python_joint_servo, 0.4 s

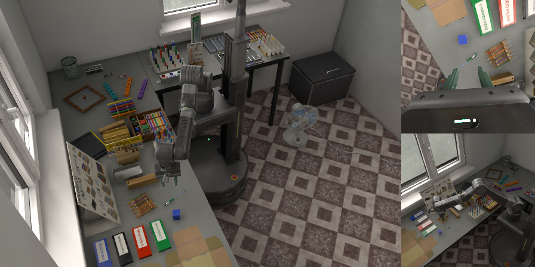R joints -57 55 47 0 78 -14, 474 528 191, 0 0 -100, 95 -32 0, 46. Torso joints 415. Base. Camera 735 1463 1514, -28 -63 -72, -90 43 -2
arm.servo_j([-1.002, 0.966, 0.817, 0.001, 1.362, -0.239])
arm.gripper.move(0.046)
torso.move(0.415)
base.move(0.000, 0.000, 0.000)

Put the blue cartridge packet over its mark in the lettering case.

arm.servo_j([-1.042, 1.175, 0.605, 0.001, 1.365, -0.172])
